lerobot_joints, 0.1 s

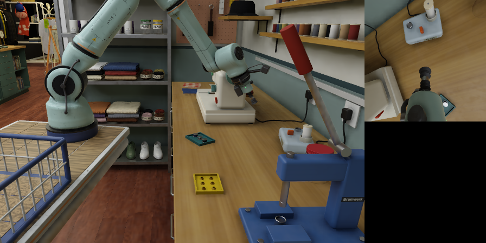R joints 72 34 3 109 -43 7 -116, 432 -702 173, 13 -52 -85, -99 1 -15, 40. Camera -618 -571 451, 94 13 -33, 14 -99 1
{"j1.pos": 71.6, "j2.pos": 33.9, "j3.pos": 2.7, "j4.pos": 108.5, "j5.pos": -42.5, "j6.pos": 7.3, "j7.pos": -116.2, "grip.pos": 100}

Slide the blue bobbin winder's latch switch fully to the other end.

{"j1.pos": 77.9, "j2.pos": 40.2, "j3.pos": 8.1, "j4.pos": 100.5, "j5.pos": -44.2, "j6.pos": 9.7, "j7.pos": -118.7, "grip.pos": 100}
